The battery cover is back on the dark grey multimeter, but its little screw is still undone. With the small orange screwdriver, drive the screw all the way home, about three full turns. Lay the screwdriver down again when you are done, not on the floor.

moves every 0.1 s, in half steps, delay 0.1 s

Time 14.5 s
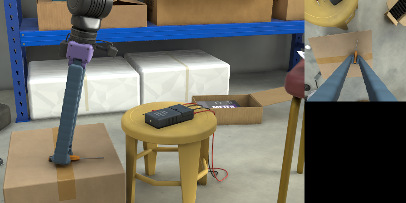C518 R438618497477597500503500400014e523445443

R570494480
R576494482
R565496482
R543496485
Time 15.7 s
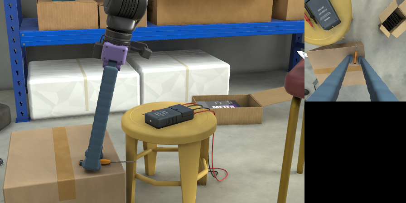C518 R458618492478597499503499400036e524424451

R484496499502498482500
R483498500503500480500
R485500499503502480500
R485502501502500482500
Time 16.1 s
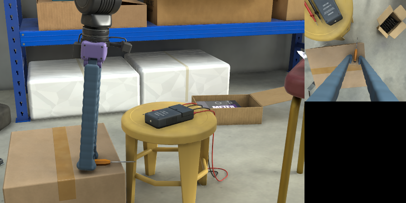C518 R454618492491600499503499400036e520432445

R489502502503500486500
R496506501
R496506499
R498508499
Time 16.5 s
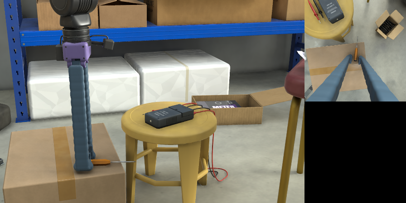C518 R453619492500600500503500400036e519447438

R501506498500500500500
hold
hold
R505502498
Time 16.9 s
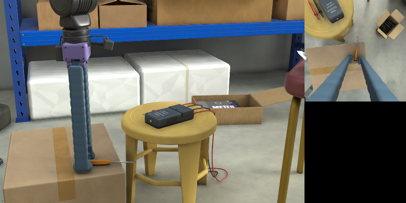C518 R452619492500600500503500400036e519448438

R507500498500500500490
R507498498500500500490
R505498498500500500477
hold
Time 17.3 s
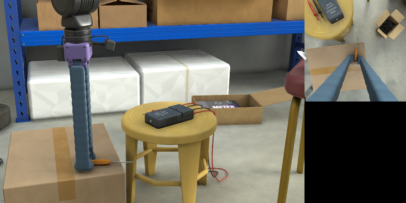C518 R453619492500600500503500400026e519446439

hold
hold
R500496500
R500474500
